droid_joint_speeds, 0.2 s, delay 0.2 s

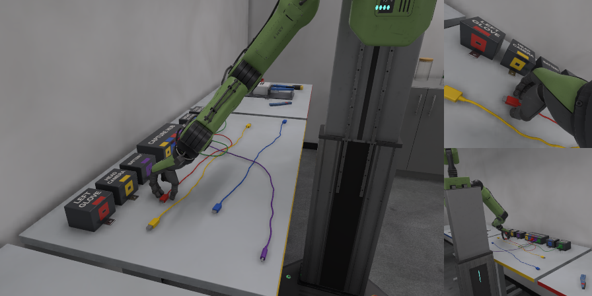R joints -8 37 77 -73 102, 324 -534 14, 4 0 -100, -13 -99 0, 29, tips 15 25 124, 24 69 125, 6 69 125, -10 40 66. Torso joints 903. Base. Camera 1002 -109 517, -86 -31 -41, -34 94 -1

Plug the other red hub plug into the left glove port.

[0.01, 0.00, -0.01, 0.01, 0.00, 0.80, 0.000, 0.005, 0.000, 0.000, -0.005, 0.000, 0.000, -0.005, 0.000, 0.000, 0.000, 0.000, 0.000, 0.000, 0.000, 0.00]
